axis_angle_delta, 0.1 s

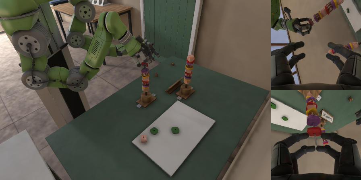R 494 0 260, 59 19 -78, -17 98 10, 28, tips 19 -24 132, 18 20 131, -18 8 126, -18 -9 126. L 463 189 214, 41 -87 28, 62 4 -79, 60, tips 18 38 139, 18 -38 138, -18 -38 138, -18 38 139. Base. Camera 649 -670 670, -26 72 -65, 96 28 -7

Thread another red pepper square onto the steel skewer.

right position: 0.1 0.0 -1.9; gripper: 1.3; thumb: 0.0 0.8 -0.3; index: -0.1 -1.3 -0.7; middle: 0.0 0.0 0.0; ring: 0.0 -0.1 0.0
left position: 0.0 0.0 0.0; gripper: 6.0; thumb: 0.0 0.0 0.0; index: 0.0 0.0 0.0; middle: 0.0 0.0 0.0; ring: 0.0 0.0 0.0
base: 0.0 0.0 0.0
